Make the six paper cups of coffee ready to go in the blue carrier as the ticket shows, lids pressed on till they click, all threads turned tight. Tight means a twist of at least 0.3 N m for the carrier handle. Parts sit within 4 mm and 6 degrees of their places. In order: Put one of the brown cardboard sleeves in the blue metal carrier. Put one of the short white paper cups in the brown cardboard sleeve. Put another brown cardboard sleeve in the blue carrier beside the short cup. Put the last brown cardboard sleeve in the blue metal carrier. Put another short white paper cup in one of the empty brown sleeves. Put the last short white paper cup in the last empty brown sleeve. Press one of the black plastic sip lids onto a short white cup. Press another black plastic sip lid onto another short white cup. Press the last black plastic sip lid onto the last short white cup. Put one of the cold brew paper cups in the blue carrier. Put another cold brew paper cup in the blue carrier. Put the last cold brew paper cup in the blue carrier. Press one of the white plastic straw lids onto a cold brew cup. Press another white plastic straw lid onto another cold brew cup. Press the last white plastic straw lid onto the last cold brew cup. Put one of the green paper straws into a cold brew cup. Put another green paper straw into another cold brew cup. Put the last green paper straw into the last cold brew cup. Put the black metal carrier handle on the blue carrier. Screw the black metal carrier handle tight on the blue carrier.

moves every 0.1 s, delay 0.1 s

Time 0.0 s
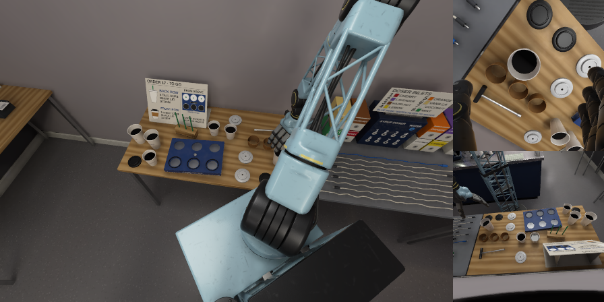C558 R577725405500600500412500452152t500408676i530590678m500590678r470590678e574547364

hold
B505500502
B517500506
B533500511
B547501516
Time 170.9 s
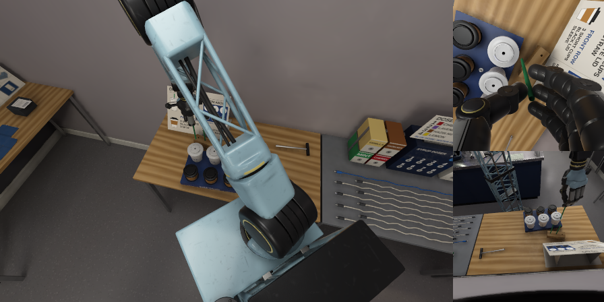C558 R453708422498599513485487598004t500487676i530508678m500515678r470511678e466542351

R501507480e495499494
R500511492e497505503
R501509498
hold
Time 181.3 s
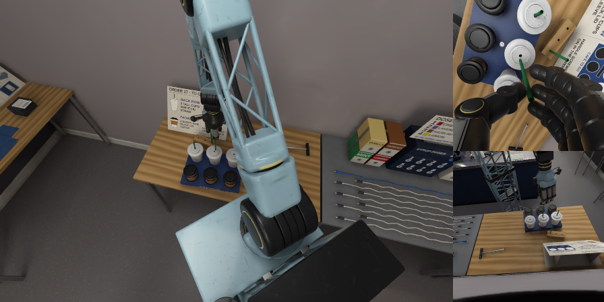C558 R482711408498599514485486598004t500486676i530509678m500513679r470510678e489534357

R492504500
R493507500
R496509501
R499511500
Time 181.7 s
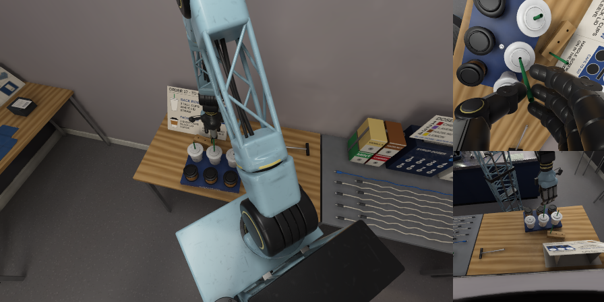C558 R480713408498599514485486598004t500486676i530509678m500513679r470510678e488536358

R500513500
R500522500
R500532500500500499500
R500541500
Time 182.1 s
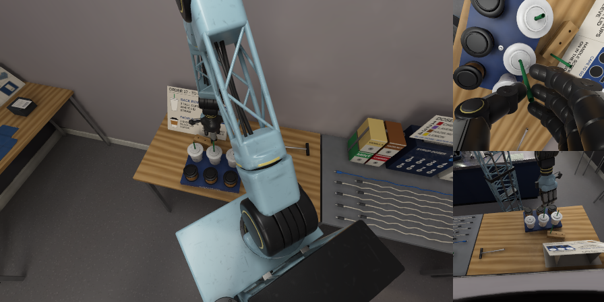C558 R480720408498599513485486598004t500486676i530509678m500513679r470510678e487543365

R499542500
R500540499
R501536499
R500530500501500500500
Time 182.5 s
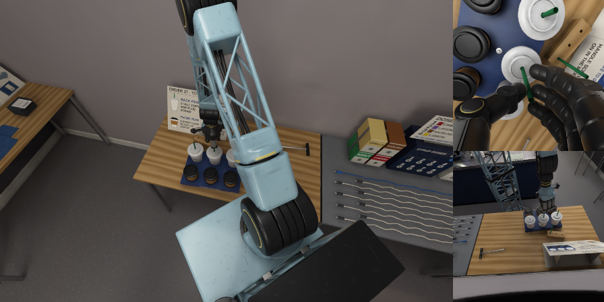C558 R480737408499599513485487598004t500486676i530509678m500513679r470510678e486556375

R500524500
R500514499
R500505500500500500500
R500502500
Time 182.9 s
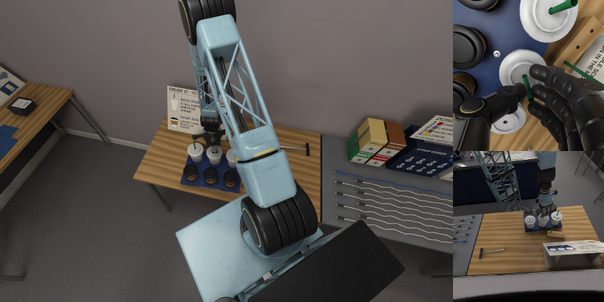C558 R480745407499599514485486598004t500486676i530509678m500513679r470510678e487562379

R499503500t500501500
R500503500m500499500
Rt500499500m500501500
Ri500501500r500501500
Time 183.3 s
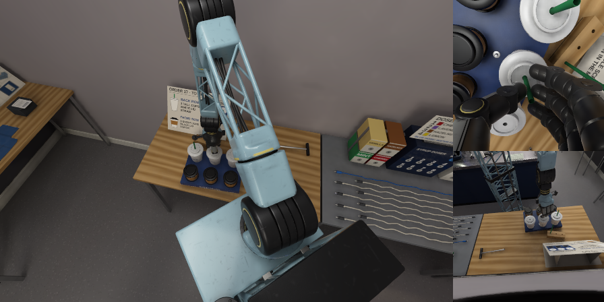C558 R480746408499599513485487598004t500486676i530509678m500513679r470510678e486563379

Rt500499500i500502500m500501500r500502500
Rt500498500m500501500
Rt500496500i500504500m500503500r500504500
Rt500496500i500505500m500504500r500505500
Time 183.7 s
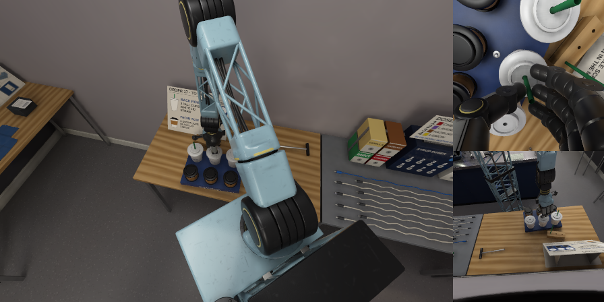C558 R480746408499599514485487598007t500484676i530511678m500515679r470512678e486563380

Ri500505500m500502499
Ri500504500r500503500
hold
hold
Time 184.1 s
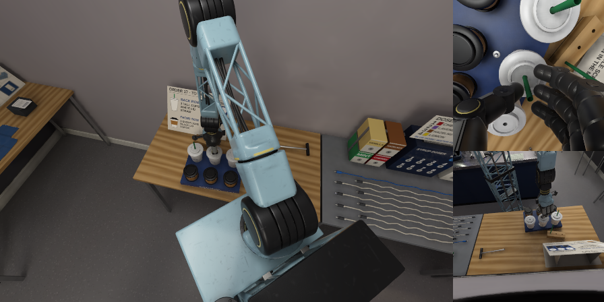C558 R480746408499599514485487598013t500481676i530516678m500517678r470516678e486563380

hold
R500493500t500497500i500503500m500503500r500503500
R500485500
R500473500
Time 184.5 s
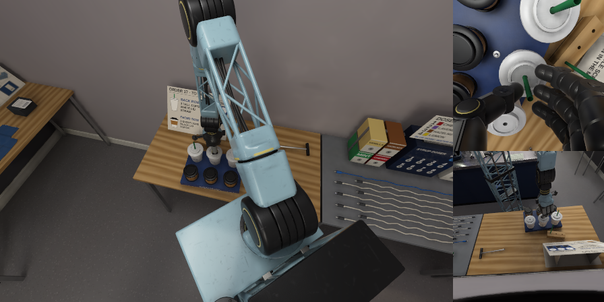C558 R480744407499599514485487598015t500480676i530518678m500519678r470518678e486561378

R500468500
R499473505
R498484513
R495494526500500500500
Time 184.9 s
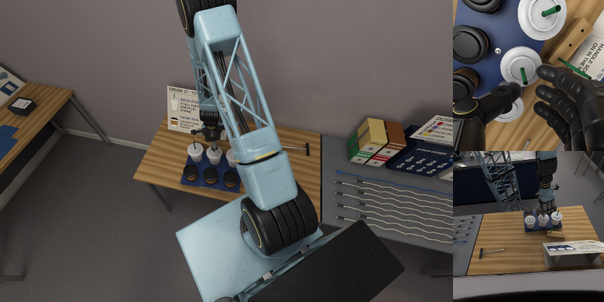C558 R480734409499599514485486598019t500478676i530520678m500520678r470520678e486553373

R493499538
R492501547
R491501551501500501500e489517507
R491503545e492518508
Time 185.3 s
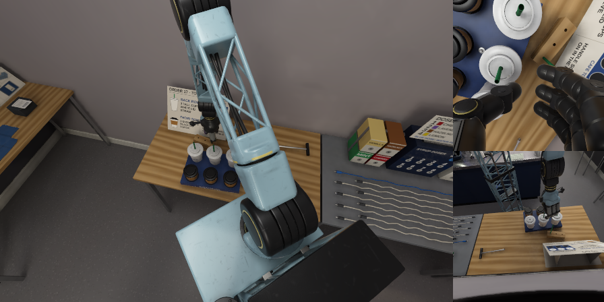C558 R477733425499599514485486598019t500478676i530520678m500520678r470520678e481557374

R493505536
R497509521
R499510510
R500508502
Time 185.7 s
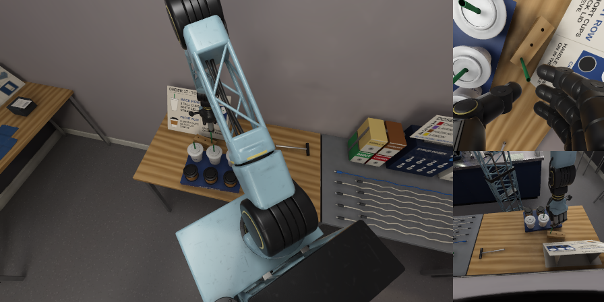C558 R475735437498599514485486598019t500478676i530520678m500520678r470520678e480562376

R500503501
hold
hold
R500506499
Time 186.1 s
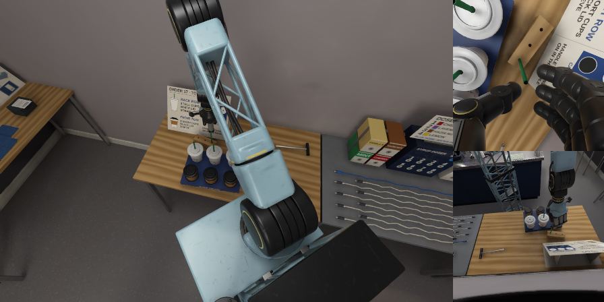C558 R475737438498599515485485598019t500478676i530520678m500520678r470520678e480564377

R500512499
R500520500
R499523501t500503500i500498500m500498500r500498500
R499521501t500506500i500495500m500495500r500495500
